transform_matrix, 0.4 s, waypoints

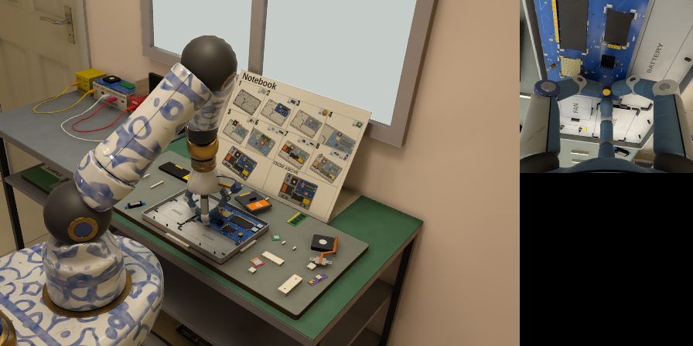R 458 64 34, 5 -5 -100, -94 35 -6, 17, tips 0 -16 133, 14 8 132, -14 8 133. Base. Camera -360 -677 812, 70 50 -50, 61 -79 7
matrix: -0.351 -0.935 0.047 0.458 -0.936 0.349 -0.048 0.064 0.028 -0.061 -0.998 0.034; gripper: 0.017; thumb: 0.000 -0.016 0.133; index: 0.014 0.008 0.132; middle: -0.014 0.008 0.133
base: 0.000 0.000 0.000

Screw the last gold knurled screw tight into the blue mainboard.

matrix: 0.302 -0.952 0.047 0.458 -0.952 -0.304 -0.045 0.065 0.058 -0.031 -0.998 0.032; thumb: 0.000 -0.017 0.133
